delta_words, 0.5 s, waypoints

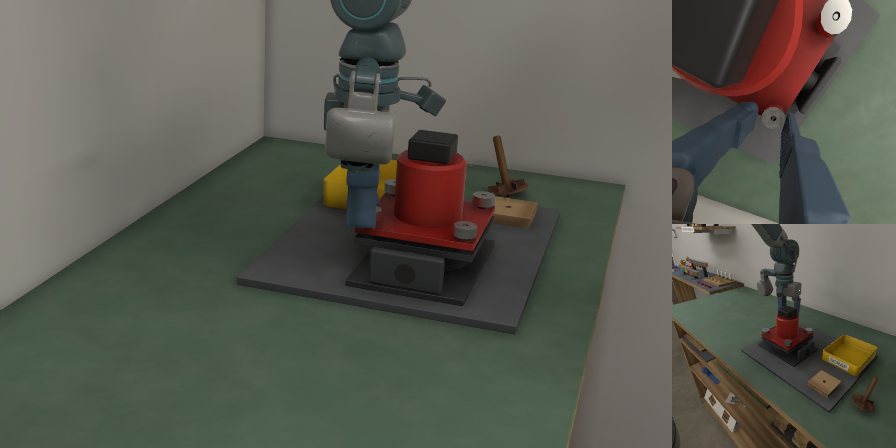R 44 399 1066, 0 100 0, -7 0 -100, 34. Camera 488, 1 36 93, 100 -4 0

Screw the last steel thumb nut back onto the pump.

R right 17 near 1 ccw 60
